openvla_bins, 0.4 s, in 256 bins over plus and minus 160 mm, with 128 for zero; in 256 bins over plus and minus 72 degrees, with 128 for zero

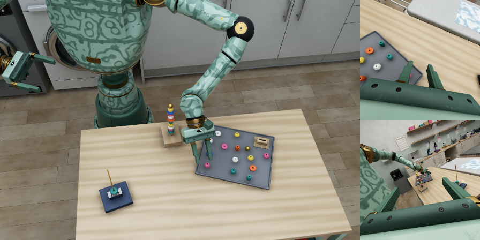R -465 -154 1225, 96 25 -9, -26 85 -47, 110. L 85 137 1279, 21 96 18, -95 24 -19, 37. Base. Camera 1204, 0 -60 -80

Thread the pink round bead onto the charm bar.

128 128 128 128 128 128 255 140 133 162 128 128 128 85 128 128 128
